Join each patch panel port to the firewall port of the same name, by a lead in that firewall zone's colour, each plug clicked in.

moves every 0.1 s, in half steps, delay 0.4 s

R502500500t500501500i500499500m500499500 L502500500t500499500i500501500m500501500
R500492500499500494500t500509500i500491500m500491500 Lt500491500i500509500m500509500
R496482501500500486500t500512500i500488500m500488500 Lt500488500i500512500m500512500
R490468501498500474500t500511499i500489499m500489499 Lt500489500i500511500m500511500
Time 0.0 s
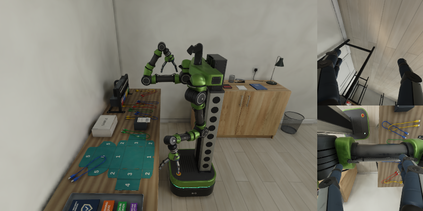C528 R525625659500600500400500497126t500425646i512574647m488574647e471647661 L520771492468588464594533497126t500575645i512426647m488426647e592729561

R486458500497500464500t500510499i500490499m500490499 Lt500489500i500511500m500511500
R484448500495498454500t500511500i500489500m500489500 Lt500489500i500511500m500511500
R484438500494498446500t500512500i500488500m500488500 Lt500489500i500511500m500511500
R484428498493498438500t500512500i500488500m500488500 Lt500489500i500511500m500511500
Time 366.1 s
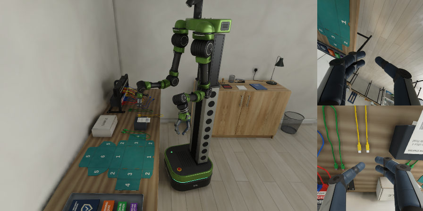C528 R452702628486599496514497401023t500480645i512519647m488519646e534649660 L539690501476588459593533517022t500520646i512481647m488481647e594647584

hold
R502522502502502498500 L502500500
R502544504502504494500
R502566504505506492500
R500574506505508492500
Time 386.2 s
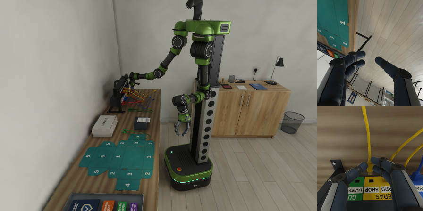C528 R419716743489599499504500400007t500487645i512509646m488512647e502639691 L539692501476588459593533517022t500520646i512481647m488481647e594650584

R476498504478496501500
R482498503484498501500
hold
hold
hold
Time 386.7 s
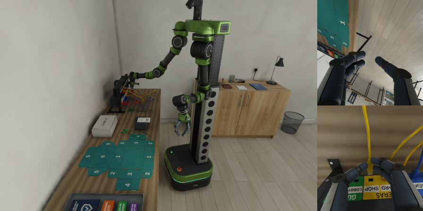C528 R417716743489599494506494400007t500487645i512509646m488512647e500637694 L539692501476588459593533517022t500520646i512481647m488481647e594650584

hold
hold
R502498500
hold
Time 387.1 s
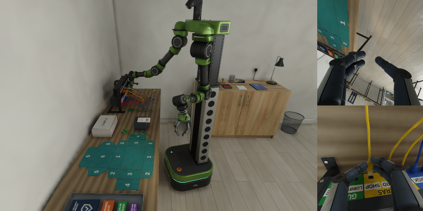C528 R415716743489599487507487401007t500487645i512509646m488512647e496633697 L539692501476588458593533517022t500520646i512481647m488481647e594650584

hold
hold
R498498498498500500500
R492498495496498500500
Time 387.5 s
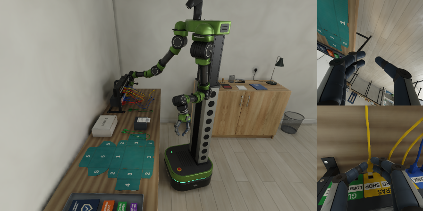C528 R415716743489598487507487401007t500487645i512509646m488512647e496633697 L539692501476588459593533517022t500520646i512481647m488481647e594650584

R488498497
R486496497
R488498497498500500500
R490496499
R492498499
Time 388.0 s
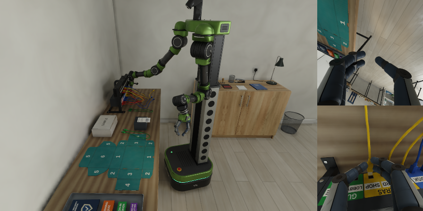C528 R414716743489598486507486401007t500487645i512509646m488512647e495632697 L539692501476588459593533517022t500520646i512481647m488481647e594650584

R492496499
R490496499
R488496497
R488496499
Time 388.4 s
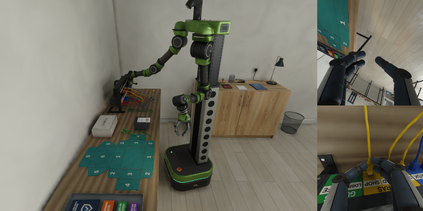C528 R412716743489598484507485401007t500487645i512509646m488512647e492629698 L539692501476588459593533517022t500520646i512481647m488481647e594650584

R488496499
hold
hold
hold
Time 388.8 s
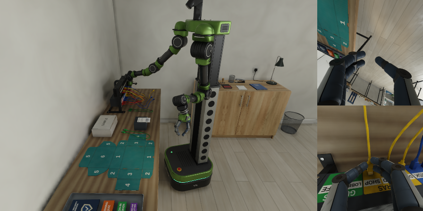C528 R411716743490598484507485401007t500487644i512509646m488513647e490627699 L539692501476588459593533517022t500520646i512481647m488481647e594650584

hold
R490496499500500506500t500511496i500492497m500489496
R488498499501500508500m500488495
R484498499
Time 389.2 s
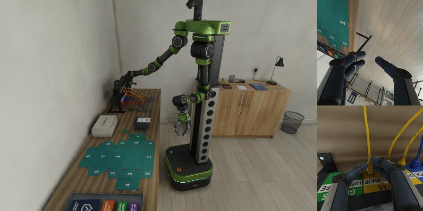C528 R410716743490598484507485401007t500487644i512509646m488513647e488626700 L539692501476588459593533517022t500520646i512481647m488481647e594650584

R482496499
R478496499
R476496498500500504500 L498500500
R472496498
R470494498
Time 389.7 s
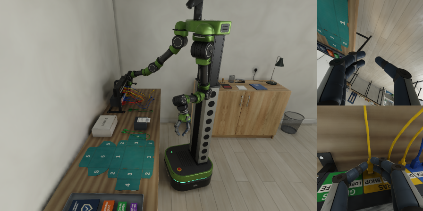C528 R410717743488598484507485401006t500487644i512509646m488513647e489626700 L540692501476588459593533517022t500520646i512481647m488481647e594650584

hold
hold
hold
hold
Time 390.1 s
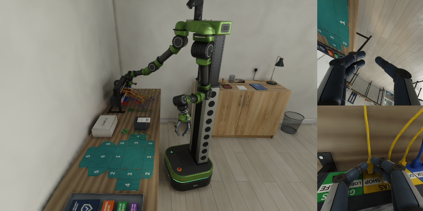C528 R410717743488598484507485401006t500487644i512509646m488513647e487625700 L540692501476588459593533517022t500520646i512481647m488481647e594650583

hold
R492498499
R500498500
R502498500t500506497i500494498m500493497
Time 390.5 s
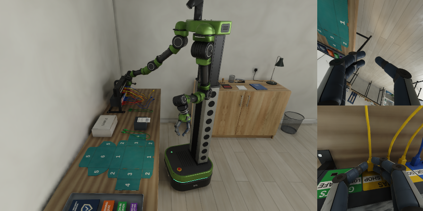C528 R408716743488598484508485401007t500488644i512511646m488512647e486623701 L540692501476588459593533517022t500520646i512481647m488481647e594650583

Rt500498500i500502500m500501499
R500498498t500493501i500508501m500506500
Rt500493501i500509501m500507500
Rt500494501i500508501
Rt500497501i500504500
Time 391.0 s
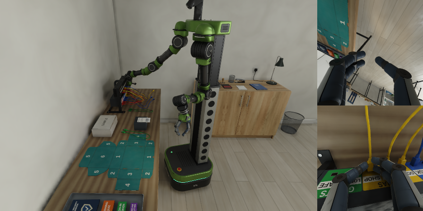C528 R408716743487598484508485401007t500487644i512511646m488512647e488625700 L539692501476588459593533517022t500520646i512481647m488481647e594650583

Rt500499500i500501500m500502500
Ri500499500
hold
Rm500499500
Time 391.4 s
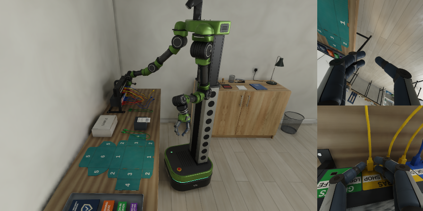C528 R408716743487598484508485401021t500480645i512519647m488518647e488626700 L539692501476588458593533517022t500520646i512481647m488481647e594650584

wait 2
R504498498508502507500
R508496497517504513500
R513496493523506518500
R513494493525508518500
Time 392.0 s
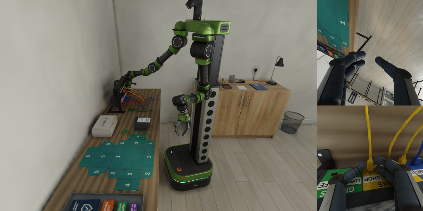C528 R408716743486598484508485401023t500479645i512519647m488519647e489626700 L539692501476588459593533517022t500520646i512481647m488481647e594650584

R510496495517506513500
hold
R504498498504500504500
R502498500502500502500t500504500i500495500m500495500
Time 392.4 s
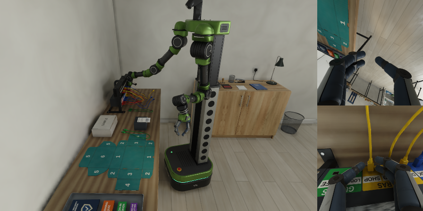C528 R408716743481598491507492401023t500479645i512519647m488519647e494632696 L539692501476588458593533517022t500520646i512481647m488481647e594650584

hold
Rt500504500i500494500m500494500
Rt500504500i500494500m500494500
Rt500504500i500494500m500494500
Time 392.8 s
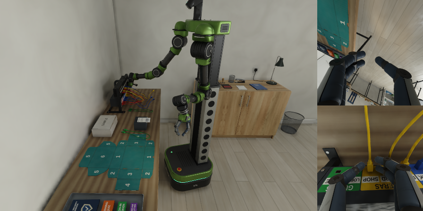C528 R409716743476597499504500400023t500479645i512519647m488519647e499637692 L539692501476588459593533517022t500520646i512481647m488481647e594650584

Rt500504500i500494499m500500499
Rt500502499i500498499m500497498
Rt500507497i500494497m500492497
Rt500512495i500490496m500488496
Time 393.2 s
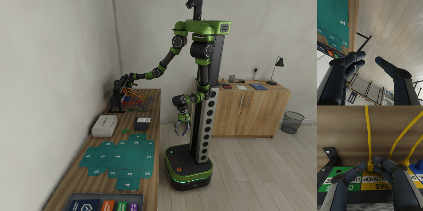C528 R409716743475597499504500400012t500484645i512513647m488514647e500637692 L539692501476588459593533517022t500520646i512481647m488481647e594650584

Rt500513495i500489496m500487496
Ri500489496
R498496500
R494494500
R490494499m500488495
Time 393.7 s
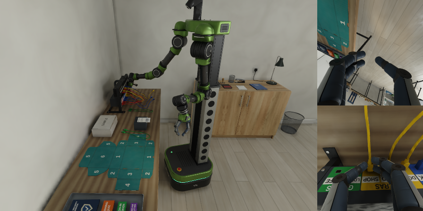C528 R409716743475597499504500400007t500487645i512510647m488512647e499637692 L539692501476588459593533517022t500520646i512481647m488481647e594650584

R488494499
R484496501
R482496501
R478496501
R478496501
